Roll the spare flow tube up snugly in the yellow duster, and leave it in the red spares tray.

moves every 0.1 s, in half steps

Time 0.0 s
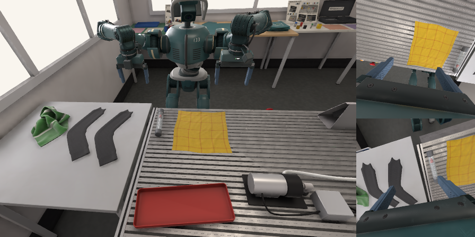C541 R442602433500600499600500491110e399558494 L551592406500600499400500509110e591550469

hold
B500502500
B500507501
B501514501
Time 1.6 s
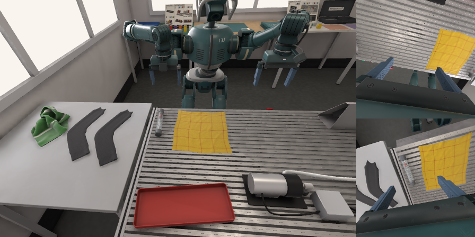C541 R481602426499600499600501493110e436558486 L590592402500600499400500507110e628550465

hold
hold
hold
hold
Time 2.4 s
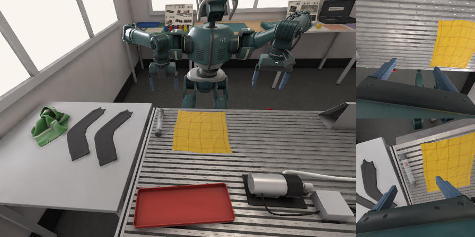C541 R478612424500600500600500495096e435562486 L588599407500600499404500529091e634552466

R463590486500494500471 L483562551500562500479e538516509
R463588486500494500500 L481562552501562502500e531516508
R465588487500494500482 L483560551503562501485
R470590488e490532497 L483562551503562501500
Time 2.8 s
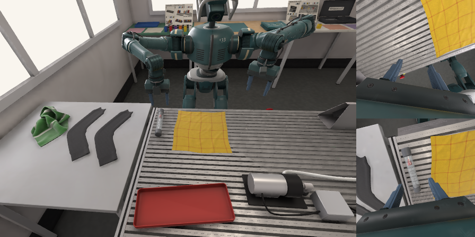C541 R470631421500600500600500499064e431571485 L585612418500600500427500568063e641556468

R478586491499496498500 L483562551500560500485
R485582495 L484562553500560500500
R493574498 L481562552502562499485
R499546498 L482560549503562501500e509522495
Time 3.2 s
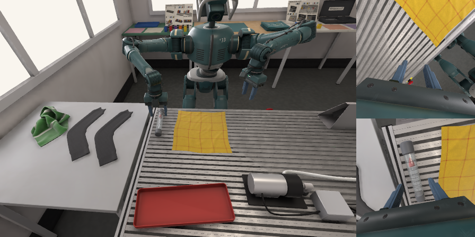C541 R467647420500600500600500501064e430577484 L581625429500600500464500593040e645561467

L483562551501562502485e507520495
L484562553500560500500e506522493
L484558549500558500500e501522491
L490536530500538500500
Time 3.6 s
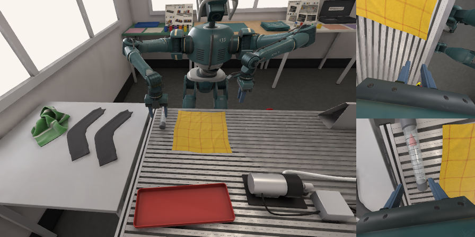C541 R468648420500600500600500501064e430578484 L578636438500600500501500600028e646566466

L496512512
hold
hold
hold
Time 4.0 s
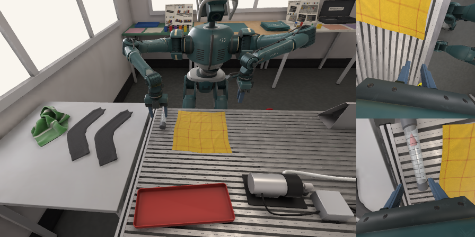C541 R468648420500600500600500501064e430578484 L577638439500600500508500600028e646566466

hold
R501500508
R510498537500502500500
R519498568
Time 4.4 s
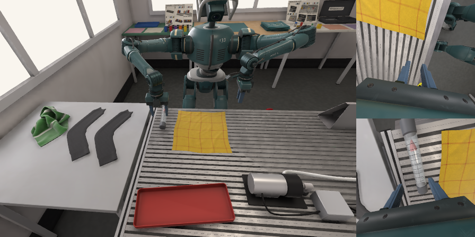C541 R469648425500600500600500500064e429578486 L577638439500600500508500600028e646566466

R520508569e478494532 L500500500
R516524554
R509540529
R504548509
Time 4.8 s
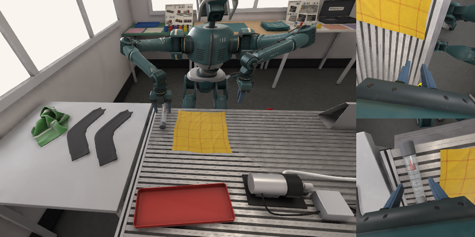C541 R472653435500600500600500500064e425579491 L577638439500600500507500600028e646566466

R500546500
R500538500
R500522500
R500508500
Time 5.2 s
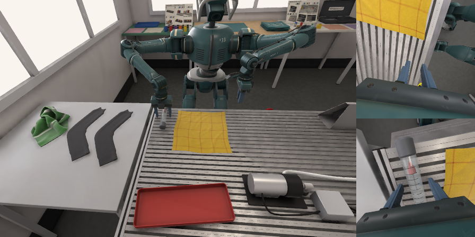C541 R472660435500600500600500500064e425582489 L577638439500600500507500600028e646566466

hold
R500500500501502502493
hold
R500500500500500500493
R498500501500500500493
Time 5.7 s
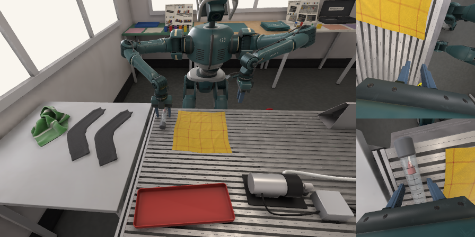C541 R472660434500600500600500499057e426582489 L577638439500600500507500600028e646566466

R500500500500500500500
R500500500500500500493
hold
R500500500500500500493
